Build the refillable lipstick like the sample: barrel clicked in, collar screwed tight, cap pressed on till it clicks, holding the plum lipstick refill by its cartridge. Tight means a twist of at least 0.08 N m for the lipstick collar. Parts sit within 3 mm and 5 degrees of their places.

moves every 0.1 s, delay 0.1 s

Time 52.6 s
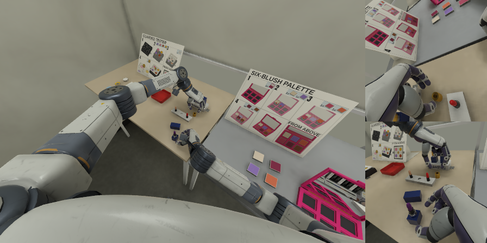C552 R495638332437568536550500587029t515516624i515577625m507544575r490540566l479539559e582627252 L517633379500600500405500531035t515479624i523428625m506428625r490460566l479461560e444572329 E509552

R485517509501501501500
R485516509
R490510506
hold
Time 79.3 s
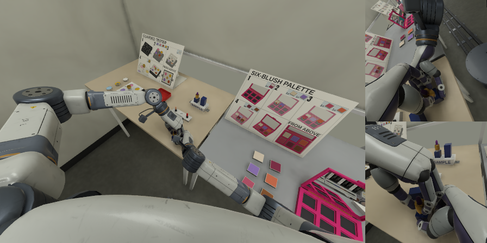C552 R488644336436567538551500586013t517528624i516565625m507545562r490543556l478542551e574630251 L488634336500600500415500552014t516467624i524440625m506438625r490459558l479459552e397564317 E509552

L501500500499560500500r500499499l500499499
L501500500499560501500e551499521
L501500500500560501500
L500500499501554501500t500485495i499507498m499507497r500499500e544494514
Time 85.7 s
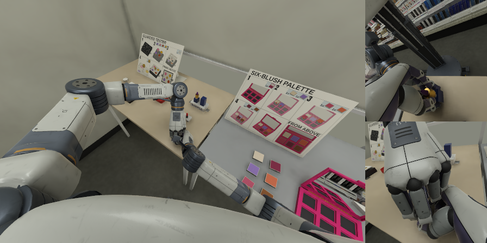C552 R488644336436567538551500586013t516527624i516565625m507545562r490543556l478542551e574630251 L488634336500600500495500600020t517471625i524436625m506435625r490459559l478460554e423565328 E509552

L500500500500439499500m499499500
L502500500500438500500e450497477
L501501500500439500500
L500500500500444500500e462489479
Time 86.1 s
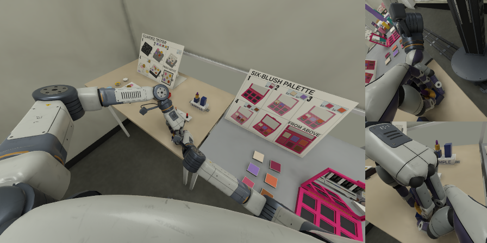C552 R488644336436566538551500586013t516527624i516565625m507545562r490543556l478542551e574630251 L488634336499600500424500565022t517471625i524435625m506435625r490459559l478460554e404566321 E509552

L500500500501449499500e472482484
L501500501501455500500
L501500500500460500500
L501500499500464500500e489501491
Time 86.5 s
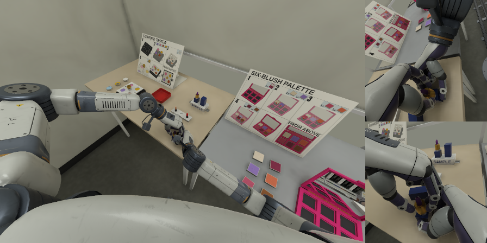C552 R488644336436567538551500586013t516527624i516565625m507545562r490543556l478542551e574630251 L488634336499600500400499504021t517471625i524435625m506435625r490459559l478460554e392560314 E509552

L500500500500470499500t498495500i500505500m501504500r500501507l501501506e490512490
L500500500
Lt498497500i499505500m500504500
Lt499500500i499505500m500499500
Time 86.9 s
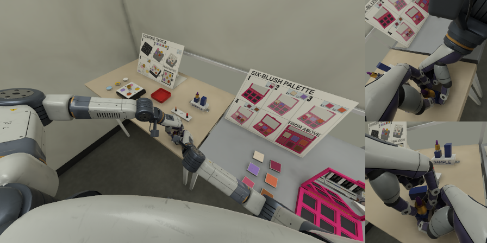C552 R488644336436567538551500586013t516527624i516565625m507545562r490543556l478542551e574630251 L488634336501600500404500472017t516470625i524439626m507437626r490460565l479461559e388561311 E509552

Lt500494498i499502499m500502499
Lt501484495i499505498m500506497r500499498l500499498
Lt501480494i499506497m499509497r500500497l500500497
L500500501500501500500i499508498
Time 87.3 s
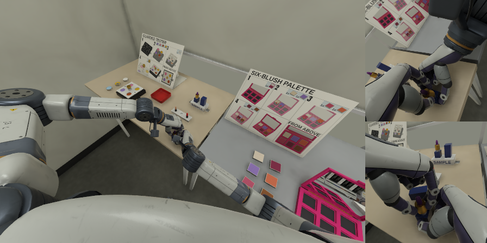C552 R488644336436567538551500586013t516528624i516565625m507545562r490543556l478542551e574630251 L488634336500600500404500472015t516468624i524440625m507437625r490460565l479461558e388561311 E509552

L500500500500512501500t501483495r500500497l501500497
L500501501500525501500r500500497
L500501501500534500500t500483494i498508497m500510496l501499498
L500500501500540500500t500481493i498509496r500500497l500500498e514515508
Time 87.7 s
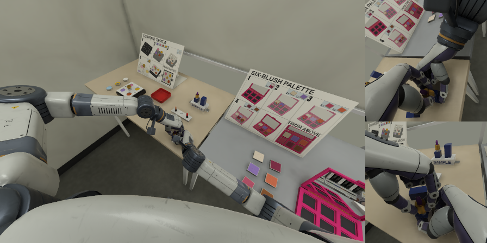C552 R488644336436567538551500586013t516528624i516565625m507545562r490543556l478542551e574630251 L488634336499600500400499493013t517467624i524440626m505437625r490460561l479461555e389560312 E509552

L500500500500546500500t500478492i498510496m500511495l500500498
L500501500499552500500r500499497l500500498
L501500500499557500500l500499498
L502500500499559500500t499478492
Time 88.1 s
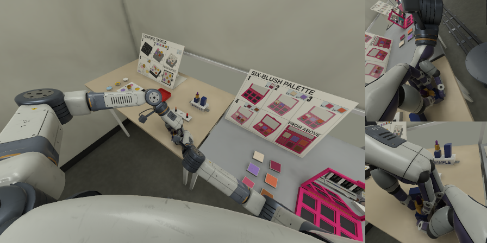C552 R488644336436567538551500586013t517528624i516565625m507545562r490543556l478542551e574630251 L488634336500600501415500553013t517467624i524441625m505438625r490459558l479460553e397566316 E509552

L502500500499560500500m500511495r499499499l500499499e550502524
L501500499499560500500
L501500499500561501500e553493520
L501501499500553501500t499486495i499506498m500507497e545490515
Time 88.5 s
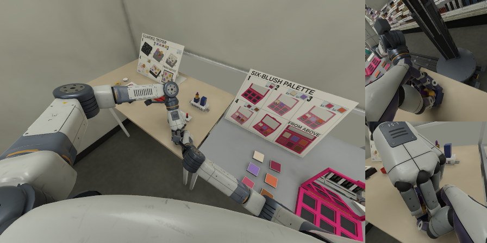C552 R488644336436567539551499586013t517528624i516565625m507545562r490543556l478542551e574630251 L488634336501600500479500598013t517467624i524441625m505438625r490459557l478459551e414567325 E509552

L501500499500533501500t500498500i500501500m500501500
L500501500500505501500t500502500i500498500m500498500
L499501500500474501500t500503500i500496500m500496500
L498501500500452500500t500503500i500496500e463505489
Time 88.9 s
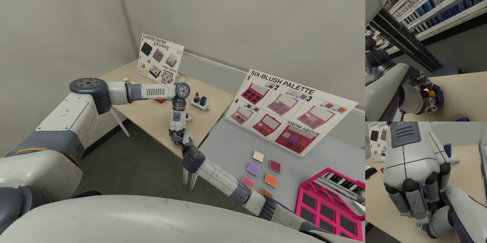C552 R488644336436567538551500586013t516527624i516565625m507545562r490543556l478542551e574630251 L488634336500600500515500599016t517469625i524440625m505437626r490459557l478459551e425565329 E509552

L499500500500441500500t500502500
L501500500500440500500m499498500e450499480
L502500499500439500500m499497500
L501501499500440500500m499497500
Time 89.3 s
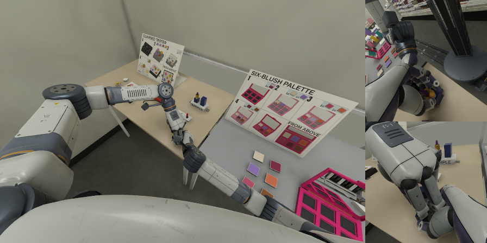C552 R489644336435566538551500586013t516528624i516565625m507545562r490543556l478542551e575630251 L488634336500600500447500585022t517472625i524436625m506434625r490459557l478459551e409566323 E509552

L500500500501445499500t499501500i500499500m500501500r500500502l500501502e460489478
L501500501501449499500e471481484
L501500501501454500500
L501500500500459500500r500501501
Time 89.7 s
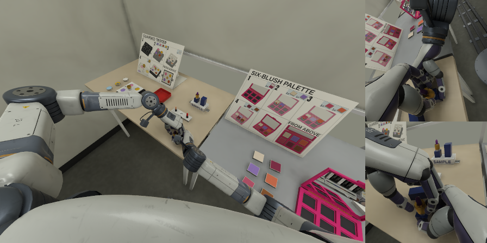C552 R488644336435566538551501586013t516528624i516565625m507545562r490543556l478542551e575630251 L488634336500600500402500518022t516472625i524435625m506435625r490459558l478460553e394562315 E509552

L501500499500463500500e488503490
L500499500500470500500t499494499i499505500m501504500r500501507l501501506
L500500500
Lt499494500i500505500m501504500
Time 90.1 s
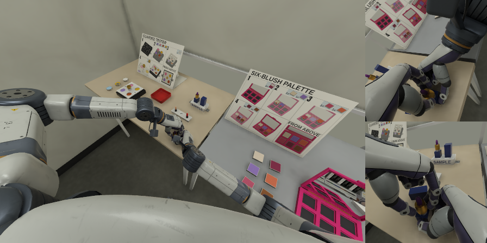C552 R488644336436567538551500586013t516528624i516565625m507545562r490543556l478542551e574630251 L488634336500600500403500476021t516472625i524436625m506436625r490460561l478460555e388561311 E509552

L501501501500500500500t500501500i500503500m500499500
Lt500492497i499504498m499504498
Lt501482494i499507497m499508496r500500497l500500498
L499500500t502479493i499508497m499509496l501500497
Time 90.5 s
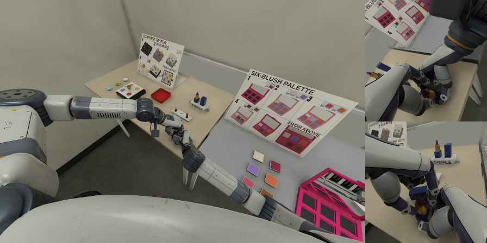C552 R488644336436567538551500586013t516528624i516565625m507545562r490543556l478542551e574630251 L488634336500600500404500472017t515470625i524440626m506437625r490460566l479461559e388562311 E509552

Lt502482495i499507498m500508497r500500497
L500502500t502482494i498508498m500509497r500500497l501499497
L500505500t501482494i498509497
L500507500r500500497l500500498
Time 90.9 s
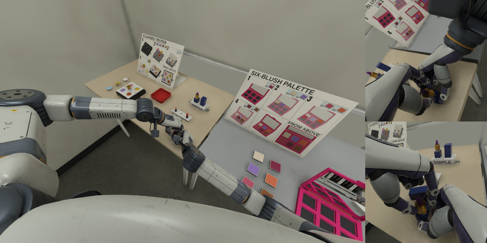C552 R488644336436567538551500586013t516528624i516565625m507545562r490543556l478542551e574630251 L488634336500600500404500472014t516468624i524440625m506438625r490460561l479460555e388562311 E509552

L500508500500502500500t501478492i498510496m500510496r500499497l500500498
L500508500500513501500t502476490i498510496m499511495l500500498
L499508501499526501500t502473489i498511496m499512495r500499497l500499498
L499507501499534501500r500499498
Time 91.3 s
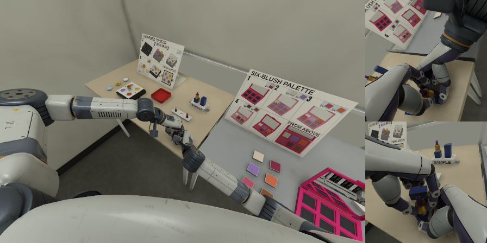C552 R488644336436567538551500586013t516528624i516566625m507545562r490543556l478542551e574630252 L488635336500600501402500482014t516468624i523441625m506439624r490459558l479460553e389562312 E509552

L499507501499540500500m500511496l500499499e513518507
L500507500500546500500i498512496r500499499l500499499e521527510
L500507500499553500500e530523516
L500507499499558501500t497474490i497513495r500499499l500499499e540513522
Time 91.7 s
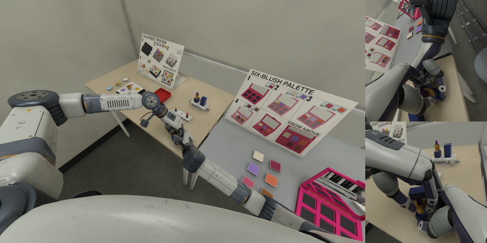C552 R488644336436567539551500586012t516528624i516566625m507545562r490543556l478542551e574630251 L488635337500600501407500537012t520467623i524440625m505440624r490458557l478459551e394566315 E509552

L500507499499560501500e547508524
L500507499500562501500e552504524
L499507499500562501500t493476490i498515494m501509496e553501522
L499507499500561502500t491476490e552495519
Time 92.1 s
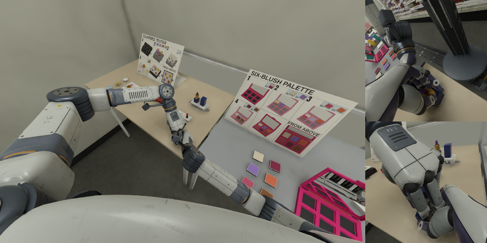C552 R488644336436567538551500586013t516528624i516566625m507545562r490543556l478542551e574630251 L488635336501600501452500588012t522466623i523439625m505441624r490458556l478458551e410569323 E509552

L499507498500553502500e544494514
L499506499500533502500e528494508
Lt489476490i497514495m501508496
L498506500500503501500
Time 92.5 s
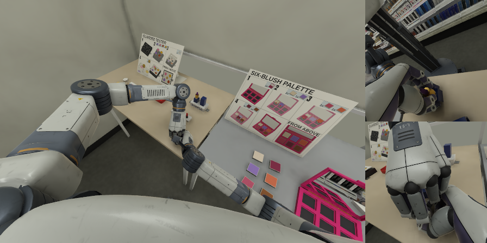C552 R488644336436567539551499586013t516528624i516566625m507545562r490543556l478542551e573630251 L488635336500600500518500598012t522466623i524439625m505440624r490458556l478458551e425566329 E509552

hold
hold
L500504499t492476490m500511496
L500501499t494480492i498512496m500510496
